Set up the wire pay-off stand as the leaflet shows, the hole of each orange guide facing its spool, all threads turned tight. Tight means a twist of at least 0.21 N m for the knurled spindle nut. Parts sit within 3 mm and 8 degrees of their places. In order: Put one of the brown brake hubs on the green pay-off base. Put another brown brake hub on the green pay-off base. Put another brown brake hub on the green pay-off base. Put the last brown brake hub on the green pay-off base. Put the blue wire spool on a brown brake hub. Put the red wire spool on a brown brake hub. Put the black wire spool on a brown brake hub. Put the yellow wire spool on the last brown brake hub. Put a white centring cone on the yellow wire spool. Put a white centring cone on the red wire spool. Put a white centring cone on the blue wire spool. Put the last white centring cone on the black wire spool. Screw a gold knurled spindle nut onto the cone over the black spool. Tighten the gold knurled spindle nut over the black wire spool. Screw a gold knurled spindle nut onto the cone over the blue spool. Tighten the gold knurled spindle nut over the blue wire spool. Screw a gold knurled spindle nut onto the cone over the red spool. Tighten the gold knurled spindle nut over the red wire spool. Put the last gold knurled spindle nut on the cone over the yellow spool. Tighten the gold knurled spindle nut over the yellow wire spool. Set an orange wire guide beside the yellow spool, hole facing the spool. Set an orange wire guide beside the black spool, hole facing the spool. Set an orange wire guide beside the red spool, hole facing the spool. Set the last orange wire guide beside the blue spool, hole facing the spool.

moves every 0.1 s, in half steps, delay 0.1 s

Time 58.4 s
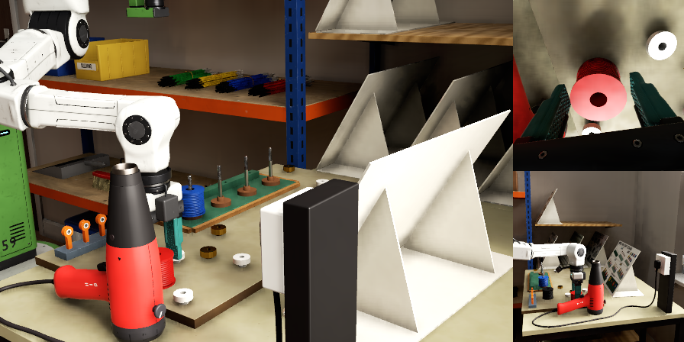C517 R456611491500600500561500579072e380545531

R500498500500500500460
R500498500500500500460
R500498500500500500460
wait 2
R500500500500500500460
R500500500500500500490
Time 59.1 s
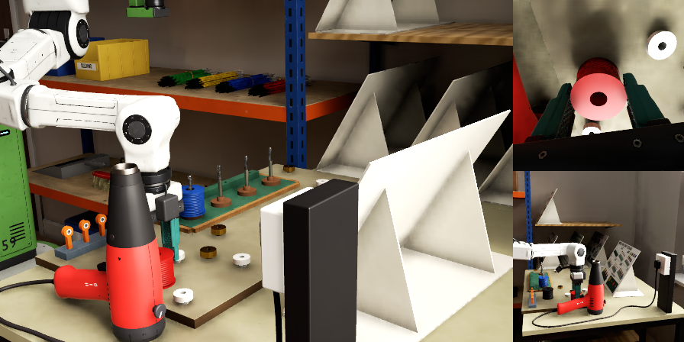C517 R456611491500600500561500579057e380545531

R500500500500500500490
R500490502500500500490
R500472502
R501446508e493468495
R504422517e489456494
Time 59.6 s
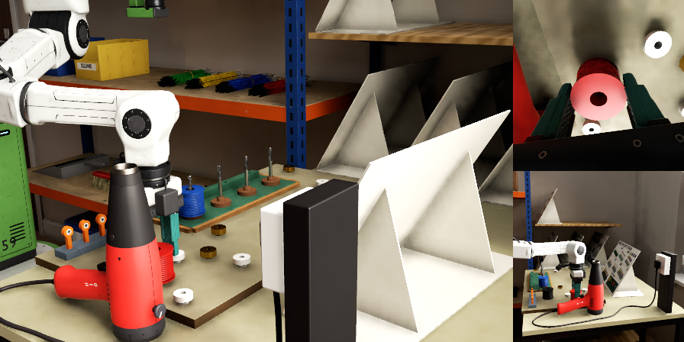C517 R456608492500600500561500579057e380544531

R507412533e489454494
R512416554e488458496
R517428573e488464498
R519442586
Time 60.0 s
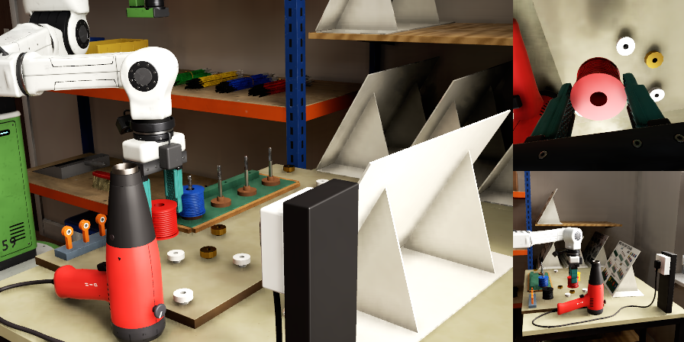C517 R458590500500600500561500579057e377535530

R522458594
R524470599
R523482603e514490498
R523490605e516494498
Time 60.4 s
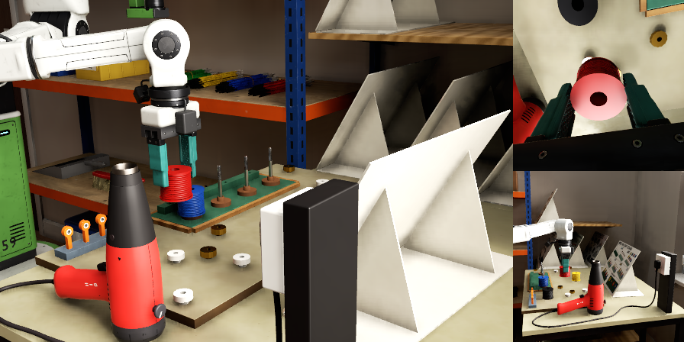C517 R463583520500600500561500579057e377531530

R525496605e527498498
R525498605e531504499
R525500605e538504500
R525496605e545498499
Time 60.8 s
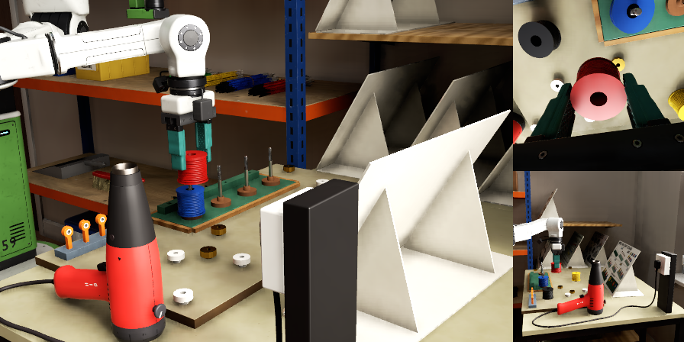C517 R468582542500600500561500579057e382531529

R525502605e549498499
R523502605
R523498601
R522504596
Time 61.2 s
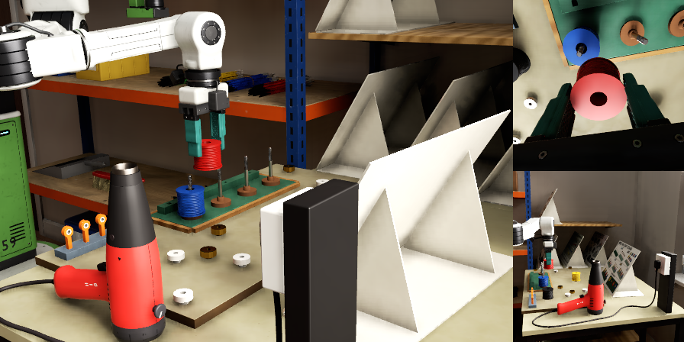C517 R473582564500600500561500579057e393530529

R516506579
R512508556
R507508533
hold
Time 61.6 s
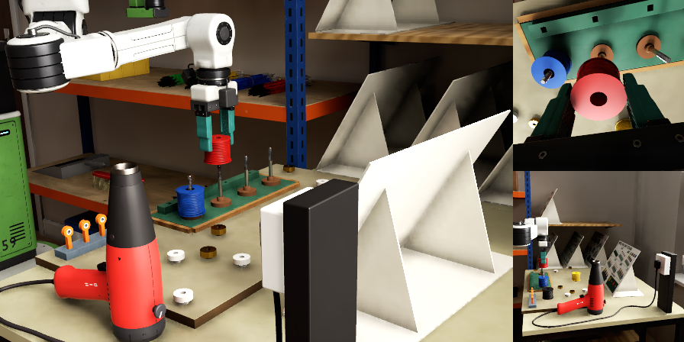C517 R477584579500600500561500579057e404532531

hold
hold
R500498500
R500500500
R500506500
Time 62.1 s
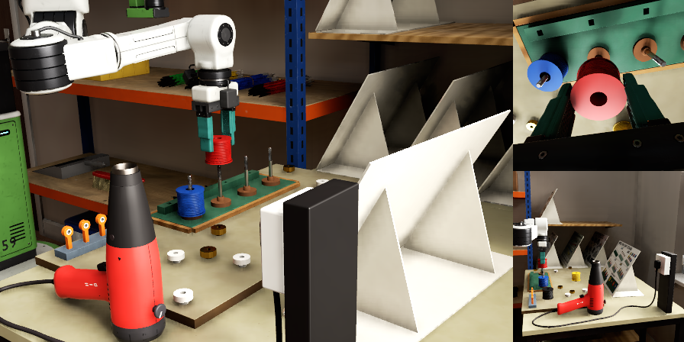C517 R477584580500600500561500579057e406533531

R500514500
R500520500
R500526500
R500544500e496524501
